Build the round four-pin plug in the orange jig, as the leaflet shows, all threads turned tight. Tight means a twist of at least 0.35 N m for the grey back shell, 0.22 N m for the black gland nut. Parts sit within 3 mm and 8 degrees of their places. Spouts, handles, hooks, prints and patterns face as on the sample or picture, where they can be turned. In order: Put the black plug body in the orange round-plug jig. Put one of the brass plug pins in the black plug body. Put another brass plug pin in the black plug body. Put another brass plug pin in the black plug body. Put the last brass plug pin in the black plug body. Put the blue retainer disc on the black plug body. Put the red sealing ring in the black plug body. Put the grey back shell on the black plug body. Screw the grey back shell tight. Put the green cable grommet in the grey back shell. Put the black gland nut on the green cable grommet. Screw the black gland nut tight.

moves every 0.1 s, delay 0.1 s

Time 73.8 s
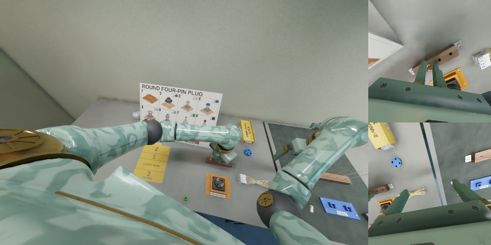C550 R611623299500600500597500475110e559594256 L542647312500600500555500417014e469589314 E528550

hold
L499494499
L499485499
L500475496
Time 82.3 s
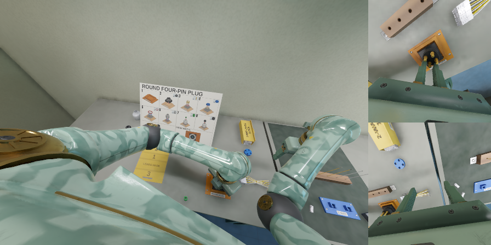C550 R607626303500600500597500476069e559595254 L536642283500600500555500417017e469592311 E528550

R466525534501498500500e497500500 L500489500
R465526535501498500500e502499501 L497480501
R468526532e504497504 L486475505500502500500
R471524528501499500500e504494506 L472476510500504500500
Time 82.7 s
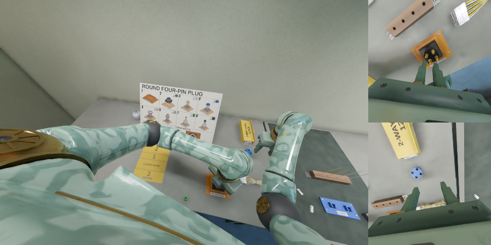C550 R593638317500600499598500478054e559595255 L535637283500600500555500416017e470590313 E528550

R478519521501499500500e504494505 L459486515500505500500
R487513513e504496503 L451497517500505501500
R494507505 L448503516500505501500
L448504517500505501500e441498502
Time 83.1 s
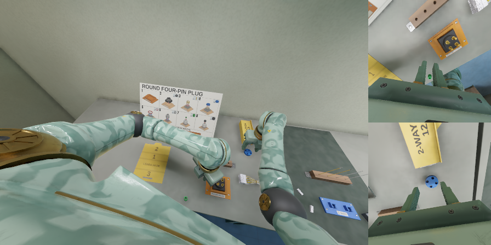C550 R586645325500600499598500479054e561593257 L515632290501600500548500412017e450586321 E528550

L447506517500505501500e439497497
R500499500 L448506517500505501500e440493495
L455505515500504501500
L465503512500503500500
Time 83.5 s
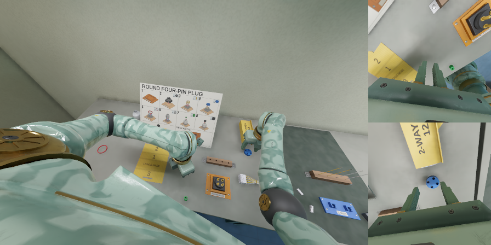C550 R586645325500600500598500479054e561593257 L496634297500600500542500409017e430584320 E528550

L475502508500502500500
L484501505
L492501503501501501500
hold
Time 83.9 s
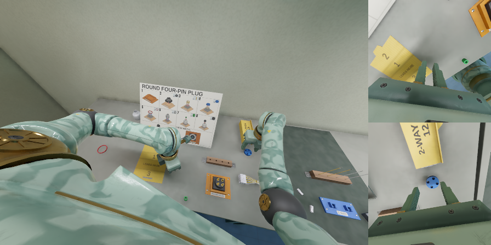C550 R586645325500600500598500479054e561593257 L487635300501600500540500408017e416580317 E528550

hold
hold
R502505499
R504511499
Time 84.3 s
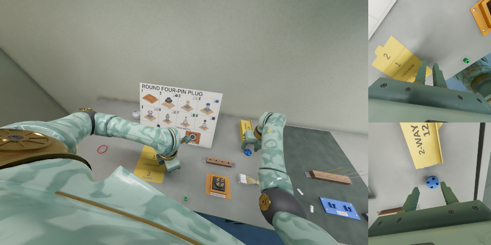C550 R586645325500600500598500479054e561593257 L486635300500600501540501408017e416580317 E528550

R504514498
R504514498
R502513498
R501510499
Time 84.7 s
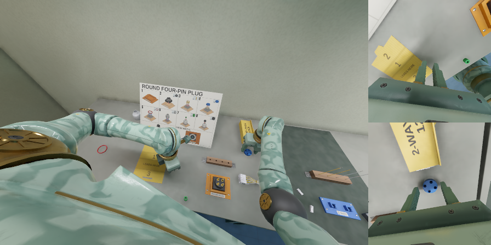C550 R588652324500600500598500479054e561593257 L486635300500600501540501408017e416580317 E528550

R500506500
hold
hold
R500499500500500500460
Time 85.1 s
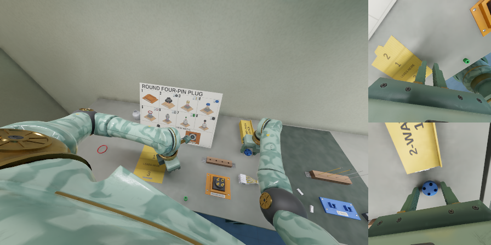C550 R588654324500600500598500479054e561592257 L486635300500600501540501408017e416580317 E528550

R500500499500500500460
R500499500500500500463
hold
R500498499500499500500 L498500500
R497493496500497500500 L490501503
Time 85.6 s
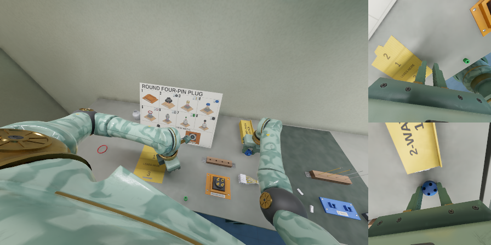C550 R588654324500600500598500479036e561592257 L486635300500600501540501408017e416580317 E528550

R492486492500495500500 L481502506500502500500
R484483486500492500500e493515483 L469503510500503500500
R478484482500489500500e493518479 L459503513500504500500
R478487481500486500500e495516480 L453504516500504500500
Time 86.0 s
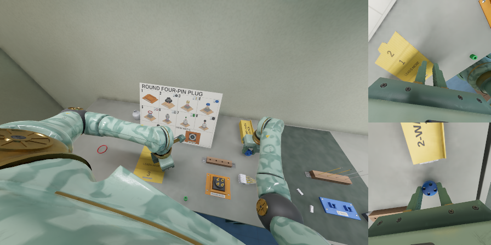C550 R584649321500600500599500486036e559596253 L479636303500600500538500407017e408576315 E528550

R480490483499483500500e499513482 L451504517500504500500
R480491483499482501500 L450505517500504500500
R479491481499481501500 L450505517500505500500
R478491480500481500500 L450504517500505500500
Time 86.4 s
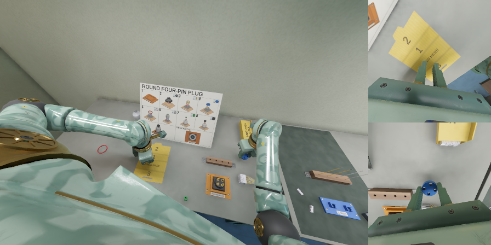C550 R575644314500600501600499510036e557603245 L458638310500600500532500405017e390560308 E528550

R476491479500482500500 L451504517500504500500
R474490477499482500500e515508481 L451504517500504500500
R473490476499481501500e520506483 L450505517500505500500
R474491477499481501500e520504485 L450504517500505500500
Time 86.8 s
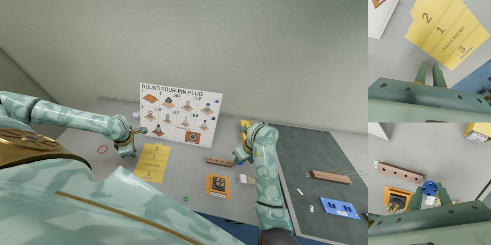C550 R565640305501600501593499536036e561607236 L437640317500600500526500403017e381543301 E528550

R475491478499481501500e520502489 L450504517500504500500
R477492480499482500500e522499492 L451505517500504500500
R479494481499482500500e523497495 L451505517500505500500
R481495483499481501500e522496497 L451505517500506500500
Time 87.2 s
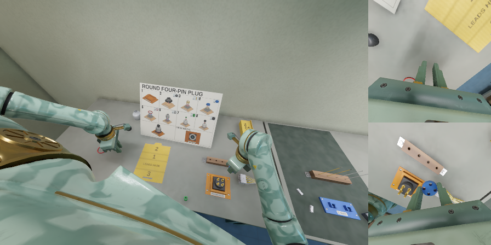C550 R554636296501600501580499560036e569608231 L416643325500600500519500402017e379532297 E528550

R482496483499482501500e519496498 L451506516500506501500
R481496482500485500500e513497498 L454506515501505501500
R479498481500488500500 L460506514501504500500
R483501485500491500500 L471506510500503500500
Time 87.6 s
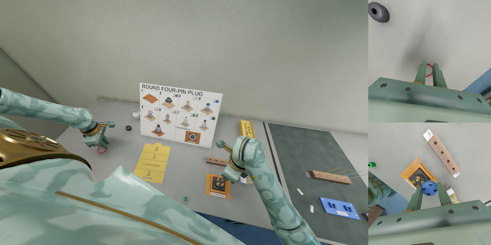C550 R546634289500600501562499578036e576607229 L395645332500600500512500401017e378530296 E528550

R490504491499494500500 L483505506
R495504495 L492503502
hold
hold
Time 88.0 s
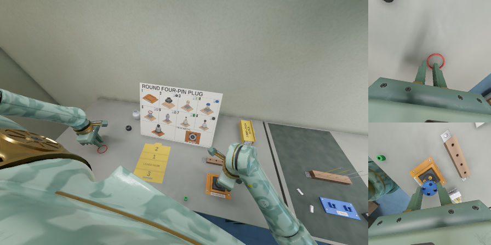C550 R540635284500600500555500584036e575608228 L387647335500600500509500400017e378532296 E528550

hold
R500503501
R500507501500501500500
R500511501501502500500
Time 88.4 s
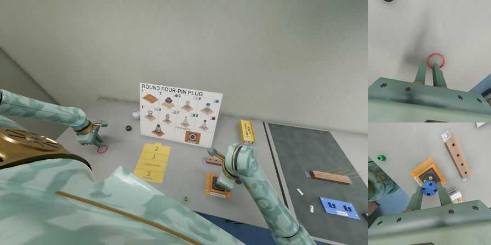C550 R540636285500600500555500584036e574609227 L387648335500600500509500400017e378532296 E528550

R500512500
R500512499
R500511500500500500500
R500507500
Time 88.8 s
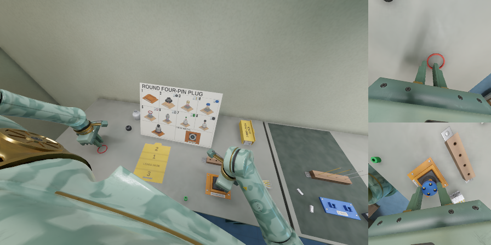C550 R540641285500600500556500583036e569611223 L387648335500600500509500400017e378532297 E528550

hold
hold
hold
hold
hold
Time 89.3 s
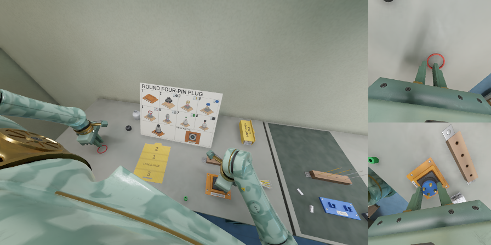C550 R540643285500600500556500583036e567612222 L387648335500600500509500400017e378532296 E528550

hold
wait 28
R500500500500500500514 L500506502
L500513503
L500515502
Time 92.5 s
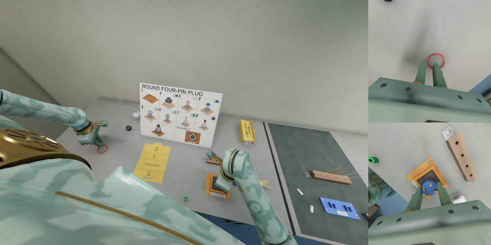C550 R540643285500600500556500583042e567612222 L387648335500600500509500400017e378533297 E528550

R500497500 L500513501
R501489499 L500507500
R504480497 L501502500500500500483
R515475488 L500500500
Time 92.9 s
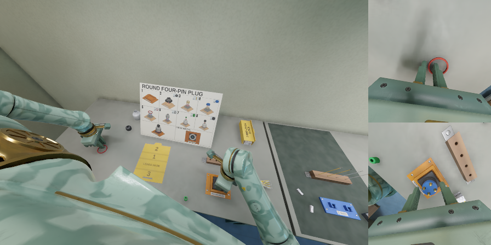C550 R540641285500600500556500583050e569611223 L387654336500600500509500400017e379537298 E528550

R527474478
R537478470
R541484467 L501498499
R543489465 L505491498
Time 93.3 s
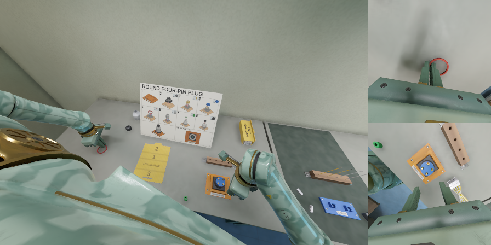C550 R550631277500600501556499583050e587605222 L387654336500600500509500400004e379538298 E528550

R543491465 L512483497
R541492466 L527480492
R537493470e517489459 L541482487
R528495478e512490469 L550487485500500500500
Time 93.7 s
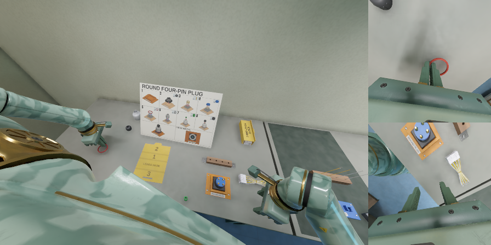C550 R568626263500600501556500583050e599601204 L393648334500600500509500400004e378533297 E528550

R518497485 L553490485
R509499493 L554493484
L554494484
L554495484
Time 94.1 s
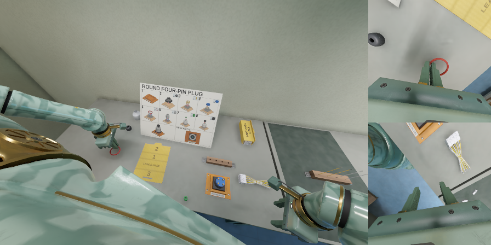C550 R576625256500600500556500583050e602598194 L417643327500600500509500400004e379535299 E528550

L554495484
L554495484
L555495484
L555495484
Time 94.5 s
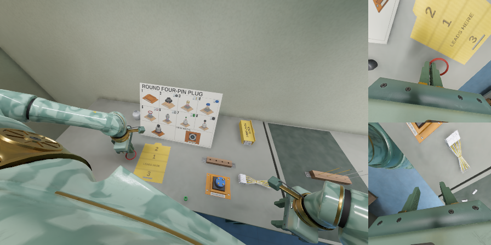C550 R576625256500600500556500583050e602598195 L438641321500600500509500400004e382544302 E528550

L554495484e525542518
L554495484
L554495484
L554495484
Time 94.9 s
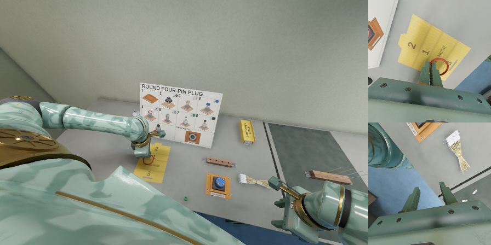C550 R576624256500600500556500583050e602598195 L461639314500600500509500400004e392562309 E528550

L554495484
L554495484
L554495484
L554495484
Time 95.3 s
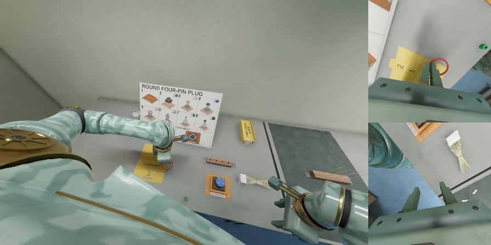C550 R576624256500600500556500583050e602598195 L484637307500600500509500400004e412578317 E528550

L554495484
L554495484
L554495483
L554495483e558506497
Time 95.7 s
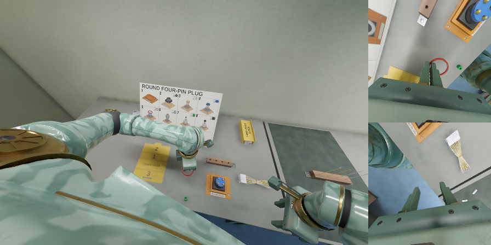C550 R576624256500600500556500583050e602598195 L507635301499600500509500400004e438585321 E528550

L553496484e556504492
L550499485500499499500e551503488
L545502486e543503486
L532506490
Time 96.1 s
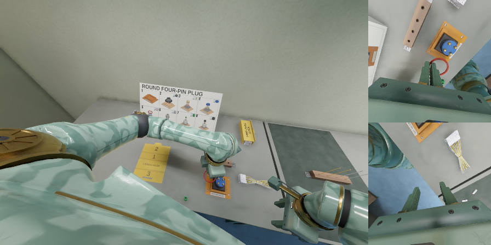C550 R576625256500600500556500583050e602598195 L529634294499600500510500400004e462586319 E528550

L518508494
L507506498
hold
hold
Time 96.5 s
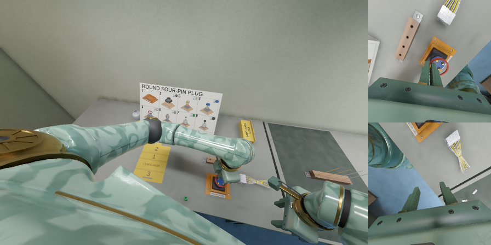C550 R576625256500600500556500583050e602598195 L539637291500600500510500401004e471588314 E528550

hold
hold
L500503500
L500506499
L500504499
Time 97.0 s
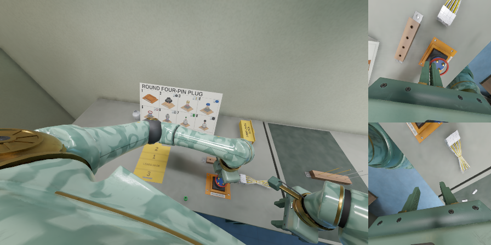C550 R576625256500600500556500583050e602598195 L539638291500600500510500401004e471588314 E528550

hold
hold
L500500500500500500510
hold
hold
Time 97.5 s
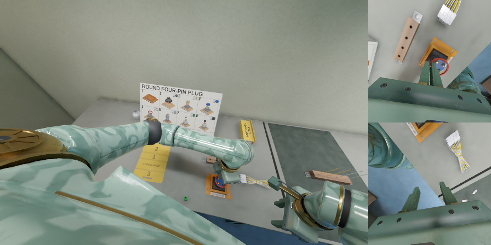C550 R576625256500600500556500583050e602598195 L539638291500600500510500401004e471589314 E528550

hold
L500499496500500500530
L500497490
L501497487
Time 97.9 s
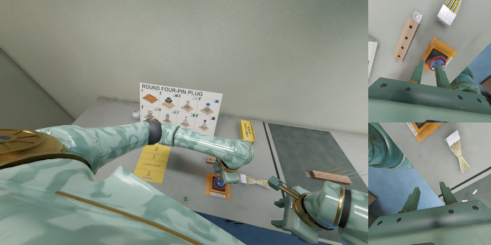C550 R576625256500600500556500583050e602598195 L539638290500600500510500401044e471589314 E528550

R500499499 L501498488
L500499491
hold
L500500499
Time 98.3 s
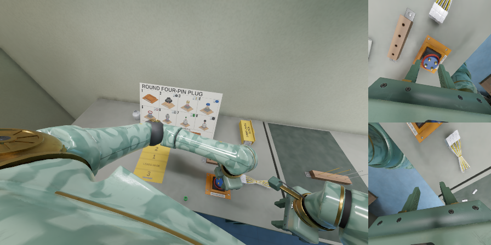C550 R576625256500600500556500583050e602598195 L540637286500600500510500401044e473589313 E528550

hold
hold
L500505499
L500510499
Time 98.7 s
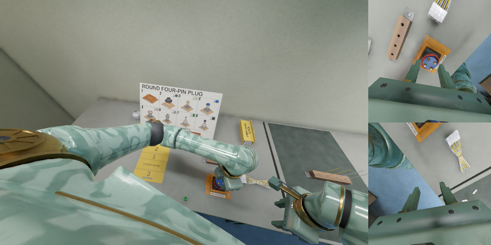C550 R576625256500600500556500583050e602598194 L540638285500600500510500401044e473589313 E528550

L499512499
L499511500
L499512500
L500512500
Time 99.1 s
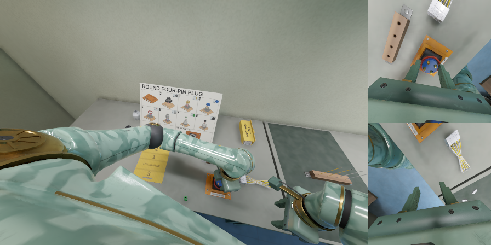C550 R576625256500600500556500583050e602598194 L540642285500600500510500401044e472591311 E528550

L499515499
L499519499
L499519499
L499519499498500501500
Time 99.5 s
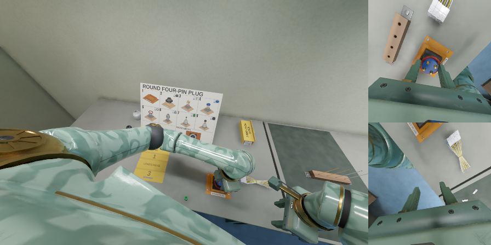C550 R576625256500600500556499583050e602598195 L541643286501600502510502401044e473592311 E528550

hold
hold
hold
L499511499e494508495
L499504499496500501515
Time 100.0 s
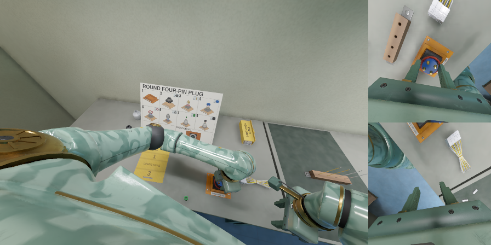C550 R576625256500600500556499583050e603598195 L541643286501600503510503401044e473591311 E528550

L499499499
L499495499
L499494500
hold
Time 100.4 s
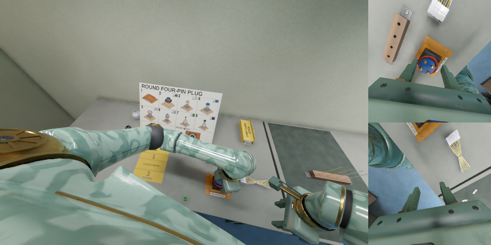C550 R576624256500600500556500583050e602598195 L540642285499600501510501401059e472591310 E528550

hold
hold
hold
hold
L499503500
